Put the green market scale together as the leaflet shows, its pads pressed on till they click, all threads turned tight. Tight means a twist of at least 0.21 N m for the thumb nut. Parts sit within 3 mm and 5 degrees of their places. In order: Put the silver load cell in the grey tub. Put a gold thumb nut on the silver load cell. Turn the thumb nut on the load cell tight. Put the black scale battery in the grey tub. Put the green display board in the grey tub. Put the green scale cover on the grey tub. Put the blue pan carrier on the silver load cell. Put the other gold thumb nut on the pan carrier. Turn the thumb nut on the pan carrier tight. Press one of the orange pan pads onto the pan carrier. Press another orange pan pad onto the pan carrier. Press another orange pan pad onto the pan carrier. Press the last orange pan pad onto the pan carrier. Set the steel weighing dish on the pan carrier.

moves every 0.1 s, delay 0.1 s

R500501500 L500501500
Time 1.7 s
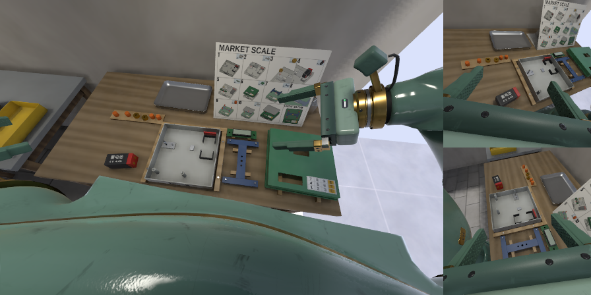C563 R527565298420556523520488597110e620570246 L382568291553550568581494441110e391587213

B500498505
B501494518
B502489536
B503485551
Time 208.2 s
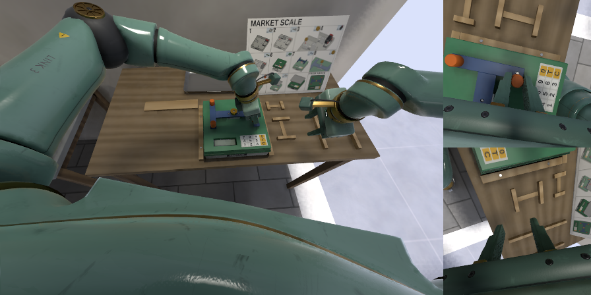C563 R565594315503594534490466594044e623524260 L529611333537593502507500400020e441535320

hold
L500501500
L502502500
L503503499
L504502499
L503502500
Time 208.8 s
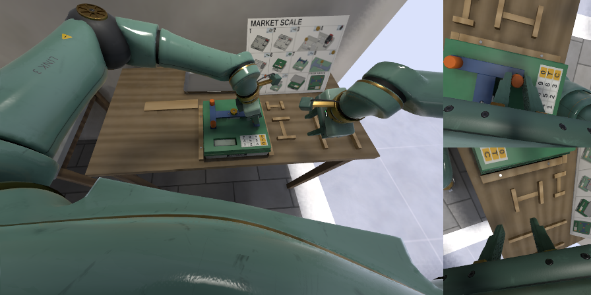C563 R565594315503594534490466594044e623524260 L530612333537593502507500400020e442536320

L503502500
L503503499
L502504499
L500504500
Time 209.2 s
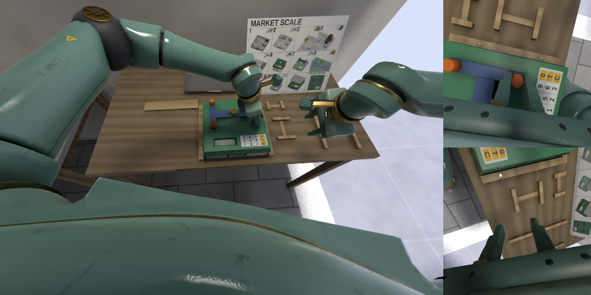C563 R565594315503594534490466594044e623524260 L531613333537593502507500400020e443536320

L499505500
L499505500
L499506500
L499505499
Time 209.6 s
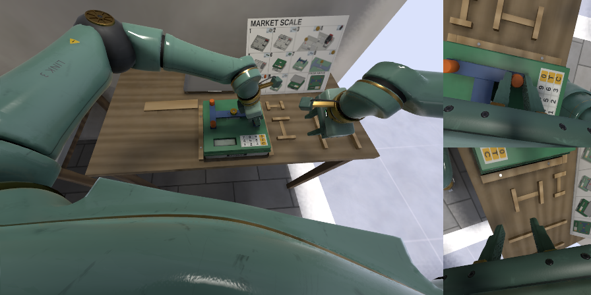C563 R565594316503594534490466594044e623524260 L531614333537593502507500400020e443538320

L499505499
L499506499
L499507500
R500501500 L499509500
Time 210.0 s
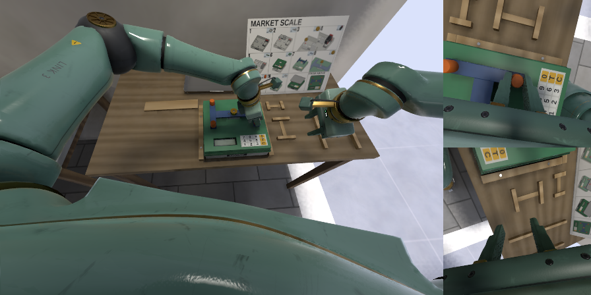C563 R565594316503594534490466594044e623524261 L531615333538593503507500400020e444538320

L499510500
L498511500
L498512499
L499501500500500501500
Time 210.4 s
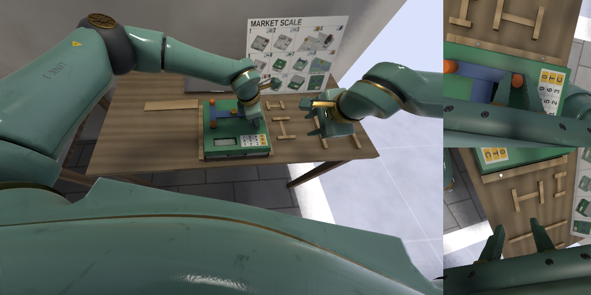C563 R565594316503594534490466594044e623524261 L532615334538592503507500400020e444539320

hold
hold
hold
hold
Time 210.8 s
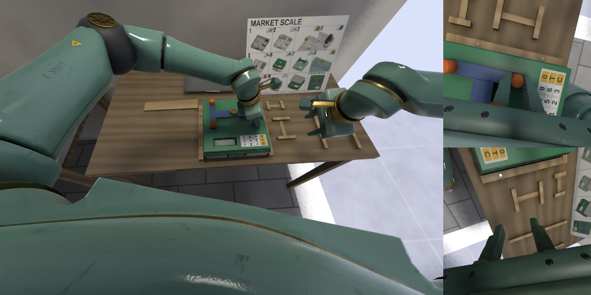C563 R565594315503594534490466594044e623524260 L531615333538593503507500400020e444538320

hold
L498499499
L498498499
hold
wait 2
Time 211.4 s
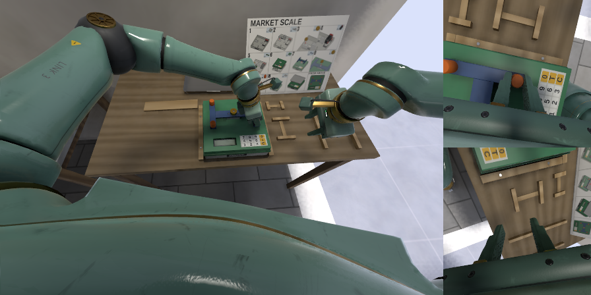C563 R565594315503594534490466594044e623524260 L531615333538593503507500400020e443538320

L499500499500500500500
hold
hold
hold
L500500499
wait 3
L499500500500500500512
hold
hold
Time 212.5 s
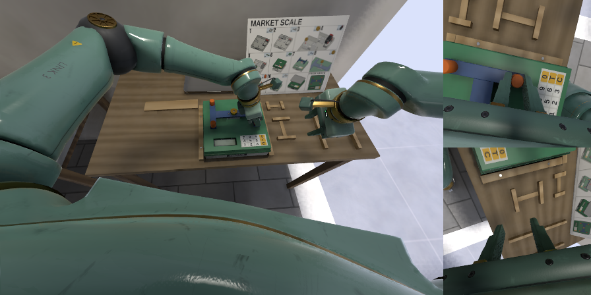C563 R565594315503594534490466594044e623524260 L531615333538593503507500400020e444538320

L500501499
R500500500 L500500499
R500496499 L498495499
R500489499 L494489500500500501500
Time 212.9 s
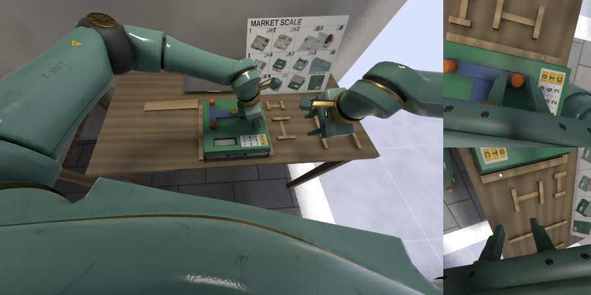C563 R565594315503594534490466594044e623524260 L531615333538593503507500400032e443538320

R499479499 L490483504501499502500
R499470500 L485481510503499503484
R500459500 L479484524506498505500
R500452500 L473491537509498507500
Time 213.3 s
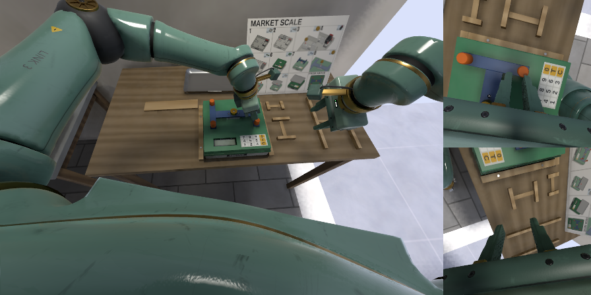C563 R565583315503594534490466594044e623520259 L526608336534594506508503400016e440533320

R500448500 L470495545510497509500
R499450500 L470498547511497510500
R499457500 L472501548511498510500
R500466501 L472504549512499510500
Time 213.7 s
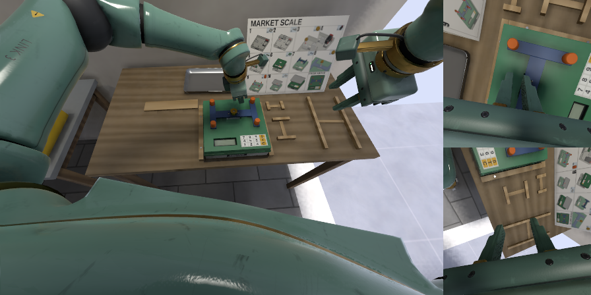C563 R565562315503594534490466594044e623511256 L514606355522595521510519402016e438527320

R500477501 L474509549512499510500
R500486500 L477515548512499510500
R500494499 L481522544512499509500
L485526539512500509500
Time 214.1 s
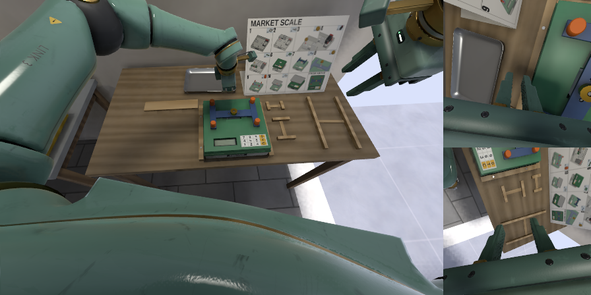C563 R565553315503594534490466594044e622506254 L503611376508593536507536407016e442529320

L491526530510500508500
L496524522509500506500
L498518513506500504500
L500511507504501502500
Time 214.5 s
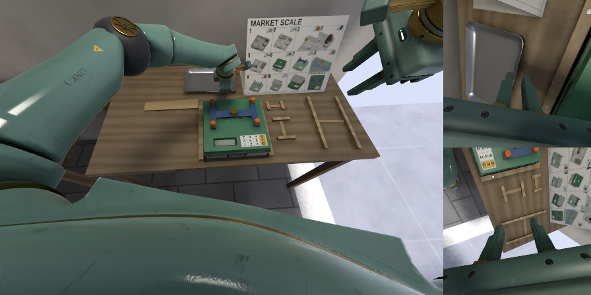C563 R565553315503594534490466594044e622506254 L500621388499588548503548412016e450539319

L500505503
hold
hold
L500502499
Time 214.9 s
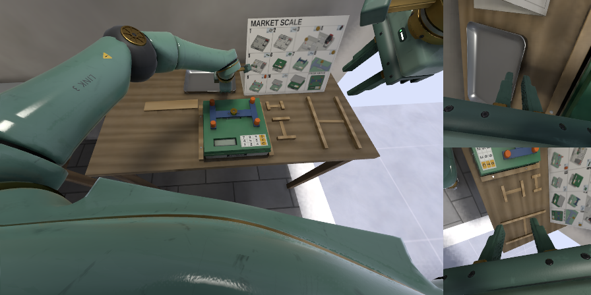C563 R565553315503594534490466594044e622506254 L499623389498587550502550413016e452542318

L496503500
L490505501
L481508502
L472512503500500499500
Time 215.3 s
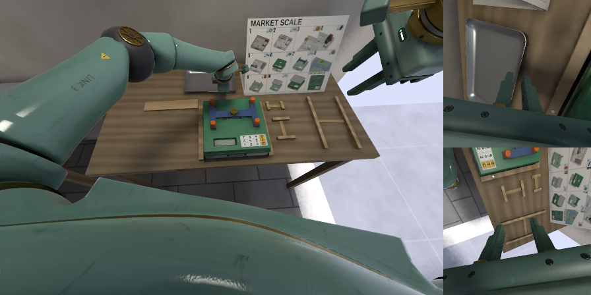C563 R565553315503594534490466594044e622506254 L497624389498587550502550413016e451542319

L466515505
L466516506
L476516506
L487516507
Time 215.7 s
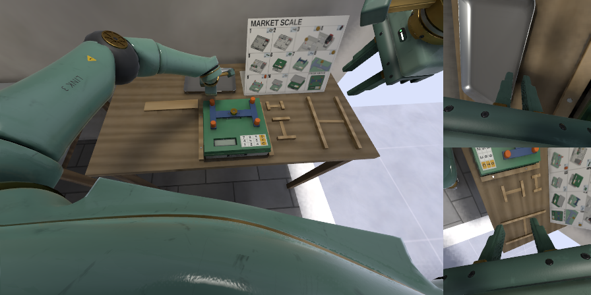C563 R565553315503594534490466594044e622506254 L483630392499586550503550414016e442544319

L495513507
L499510504
L500505502
hold
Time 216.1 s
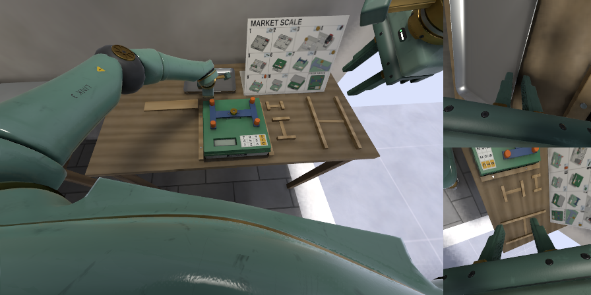C563 R565553315503594534490466594044e622506254 L481635394499587550503550413016e443550318

L500500500
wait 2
L500502500
L500503501
L500503501
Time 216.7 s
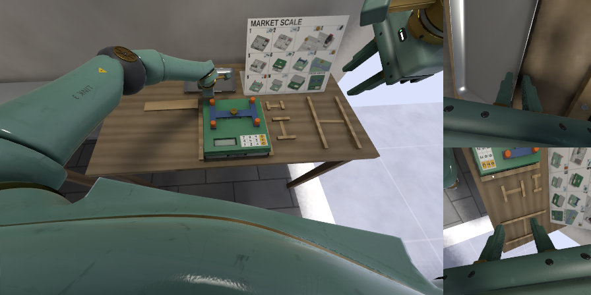C563 R565553315503594534490466594044e622506254 L481635394499587550503550414016e443550318

L500503501
L500503502
L500503502
L500503501
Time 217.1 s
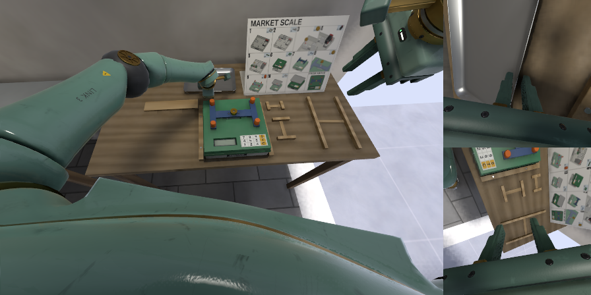C563 R565553315503594534490466594044e622506254 L481637395499587550503550413016e445552317

L500503501
L500503501
L500500499
hold
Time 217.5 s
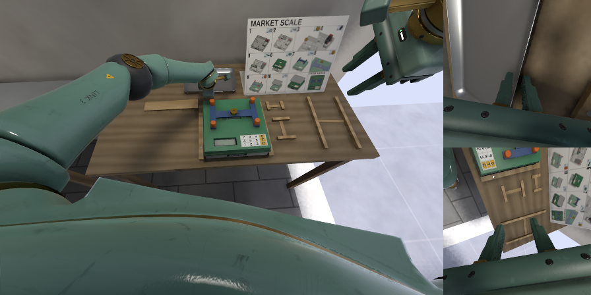C563 R565553316503594534490466594044e622506255 L481637396499587550503550413016e446553317

hold
hold
hold
L500501500
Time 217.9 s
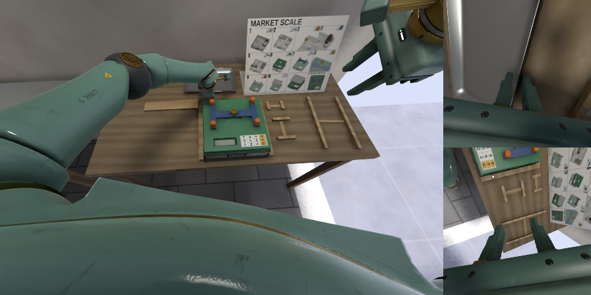C563 R565553315503594534490466594044e622506254 L481637395499587550503550414016e445553317

hold
L500502501
L500503501500500500484
hold
hold
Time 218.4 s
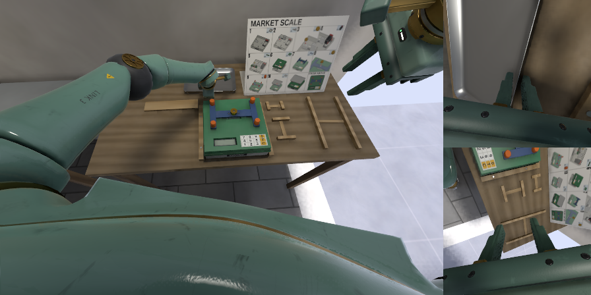C563 R565553316503594534490466594044e622506255 L482637396499587550503550413016e446553317

hold
hold
hold
L499498500
L499492500
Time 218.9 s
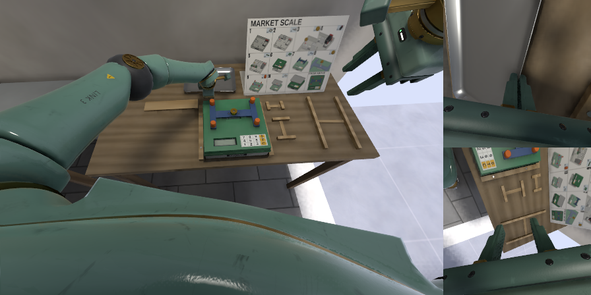C563 R565553316503594534490466594044e622506255 L481637396499587550503550413002e446553317

L500479501
L501468499
L501460495
L501456491
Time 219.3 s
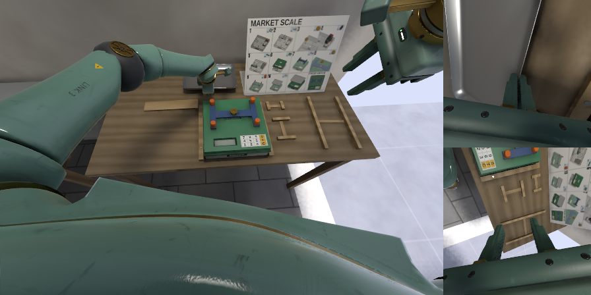C563 R565553315503594534490466594044e622506254 L482632395499587549503549413002e442546319

L502456485501499500500
L504459479
L505465471
L506470465
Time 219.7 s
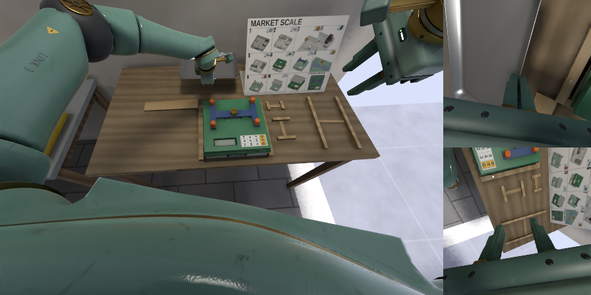C563 R565553315503594534490466594044e622506254 L482612389498587550503550413002e434530320

L507478460
L507485457500499500500
L508492455
L508496455
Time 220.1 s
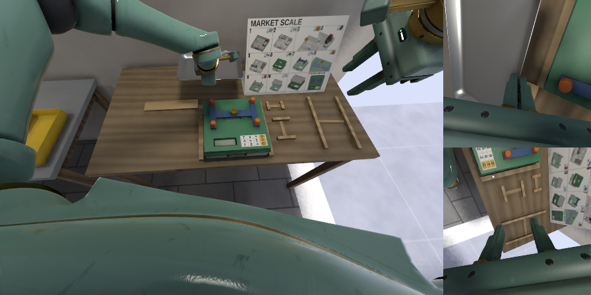C563 R565553315503594534490466594044e622506254 L485603376498587550503550414002e429519319

L509498454
L510499454
L512500454
L514500455e519491499
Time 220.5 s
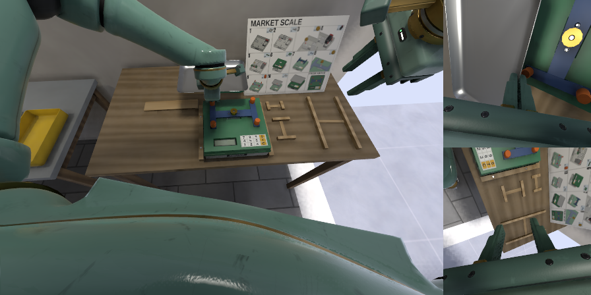C563 R565553315503594534490466594044e622506254 L489601354497587550504550413002e429514318

L518500457
L523500459
L530500465501499500500
L535501474
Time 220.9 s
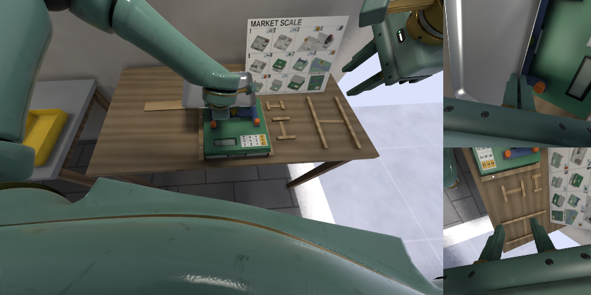C563 R565553316503594534490466594044e622506255 L496602337497587550504550413002e439512318

L535507482
L529512488
L517512493
L507510497
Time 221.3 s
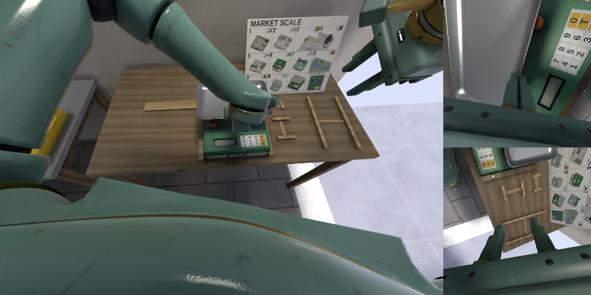C563 R565553316503594534490466594044e622506255 L508604329496587550505550413002e454516317

L501506499
hold
hold
L500500499
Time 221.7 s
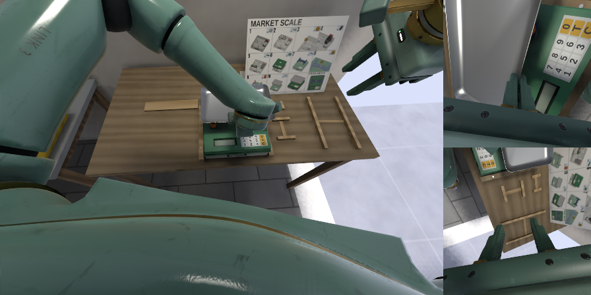C563 R565553316503594534490466594044e622506254 L512607327497587550505550413002e456518317

L499501498
L498502497
L497503496502499500500
L497503496
L497503496
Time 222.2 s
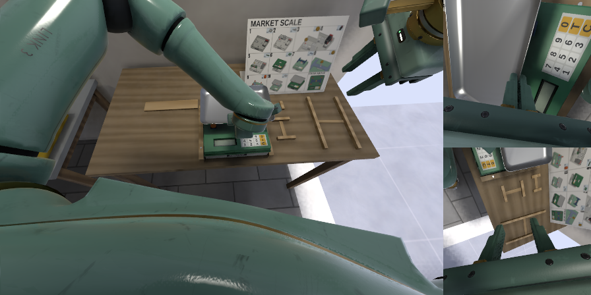C563 R565553316503594534490466594044e622506254 L511608326496586550506550414002e456519317

L497503496501500499500
L498504497
L499504498
L500503499
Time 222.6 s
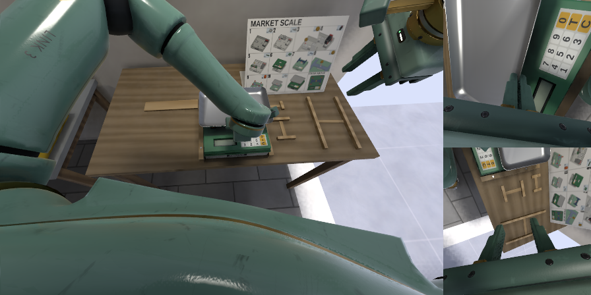C563 R565553316503594534490466594044e622506254 L510609325497586551506551414002e456519317

L500503500
L500504500
L500500500
L500500500500500500500
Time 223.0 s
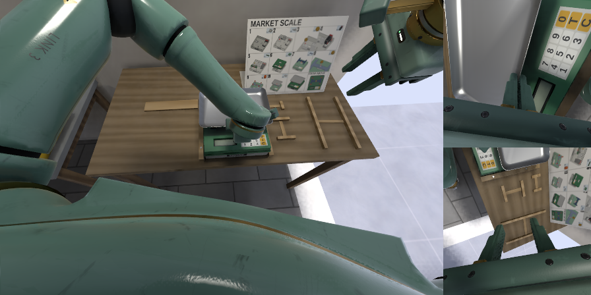C563 R565553316503594534490466594044e622506255 L510610325496586551506552415002e457520317

hold
hold
hold
hold
L500500500500500499512
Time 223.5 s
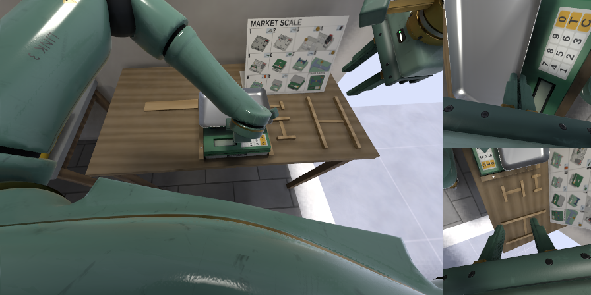C563 R565553316503594534490466594044e622506255 L510610325496586551506551414002e457520317

hold
hold
hold
L500499498
L500496496
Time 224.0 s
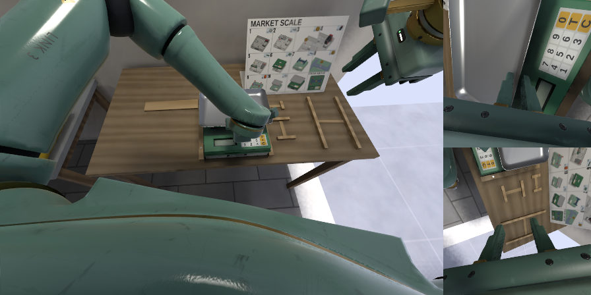C563 R565553316503594534490466594044e622506255 L510610325497586551506551414014e456520317

L501489493
L502481489
L512478487
L528481489
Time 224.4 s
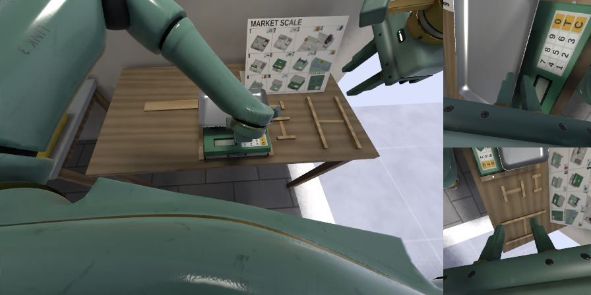C563 R565553316503594534490466594044e622506254 L510605322497586551506551414014e457516316

L541485493
L546488495
L543490497
L536492497500500500500
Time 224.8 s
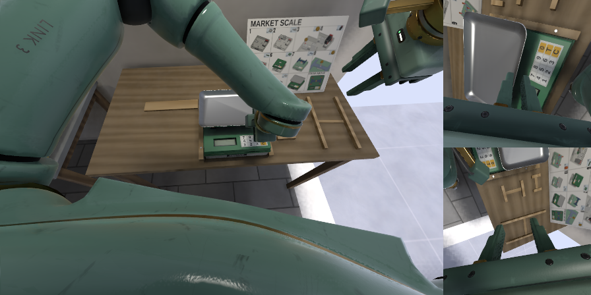C563 R565553316503594534490466594044e622506255 L523599319497586551506551414014e468514312

L526494498
L517497498
L509499499
hold
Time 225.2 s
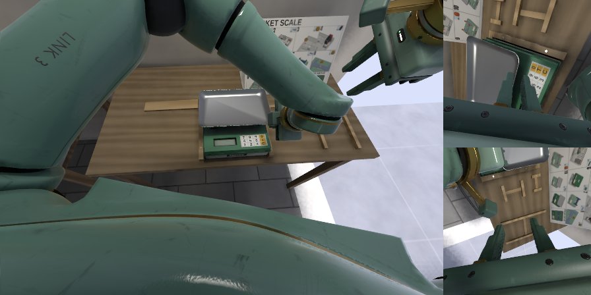C563 R565553316503594534490466594044e622506255 L537596318496586550506550414014e477515308

L501500500
L500500500
hold
L499498499500500500540
L498494497500500500540
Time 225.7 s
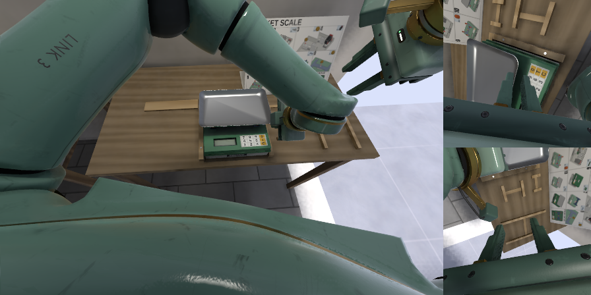C563 R565553316503594534490466594044e622506255 L539595318497586550506551414014e477515307

L497487493500500500540
L495478489500500500540
L493472487500499500540
L493470487500499500520
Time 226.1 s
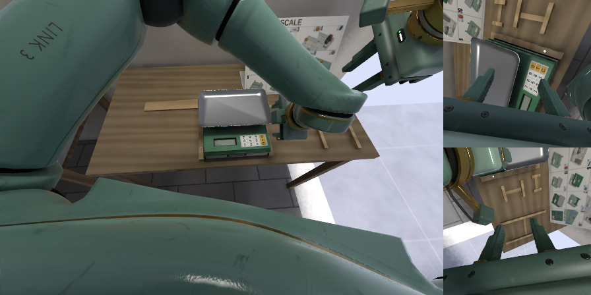C563 R565553316503594534490466594044e622506254 L538591316497586551506551414074e476511307

L494474489
L496482492
L498491495
L499497498
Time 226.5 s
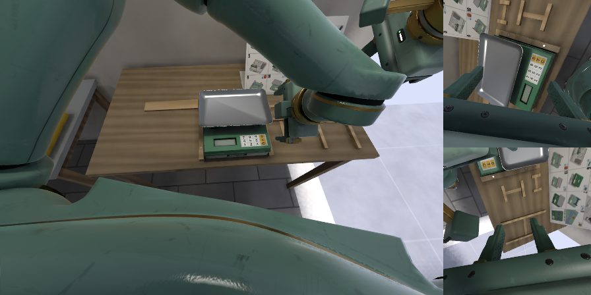C563 R565553316503594534490466594044e622506255 L535579311497586551507551414110e474503305

hold
hold
hold
hold
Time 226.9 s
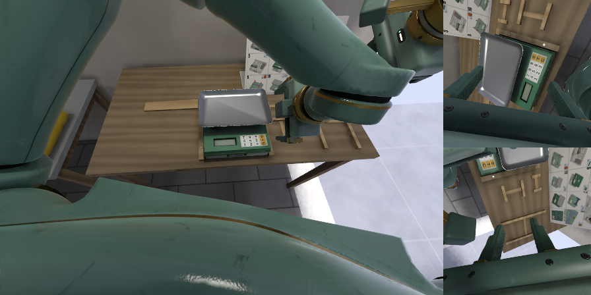C563 R565553316503594534490466594044e622506255 L535578311496586550507551414110e473502305

hold
hold
hold
hold
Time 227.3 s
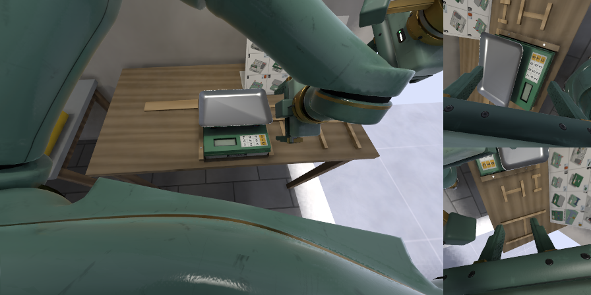C563 R565553316503594534490466594044e622506255 L535578311496586550507551414110e473502305

hold
hold
hold
hold
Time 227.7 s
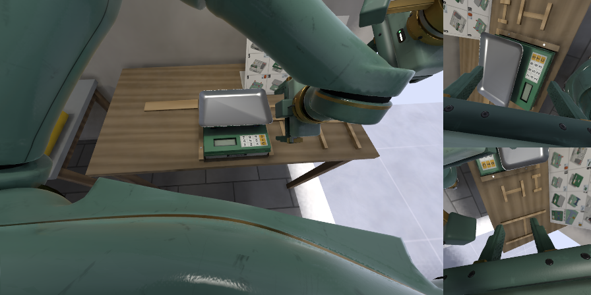C563 R565553316503594534490466594044e622506255 L535578311496586550507551414110e473502305

done
